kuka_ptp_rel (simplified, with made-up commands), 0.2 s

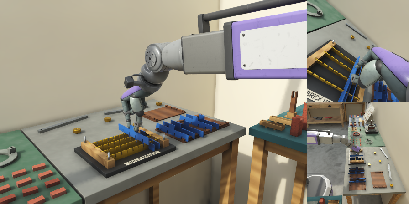R joints -10 83 87 -1 -45 3, 713 132 69, 0 1 -100, 99 14 0, 4, tips 15 29 122, 16 63 122, 7 33 70, -8 29 64, -17 31 57. Torso joints 697. Base. Camera 70 438 337, 83 -49 -27, -51 -86 -1

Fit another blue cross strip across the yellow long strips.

PTP_REL {A1 0.12, A2 0.00, A3 0.7, A4 0.11, A5 0.00, A6 -0.17}
GRIP(0.0)
